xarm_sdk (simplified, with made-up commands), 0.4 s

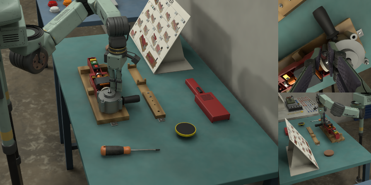R 532 -171 102, 0 0 -100, -54 -84 0, 15. Base. Camera 178 -1494 974, 26 79 -55, 95 -30 3
arm.set_servo_cartesian([531.7, -171.0, 102.4, 179.9, 0.0, -32.9])
arm.set_gripper_position(104)
base.move(0.0, 0.0, 0.0)

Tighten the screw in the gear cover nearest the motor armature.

arm.set_servo_cartesian([532.0, -167.1, 103.2, 180.0, 0.1, 15.2])
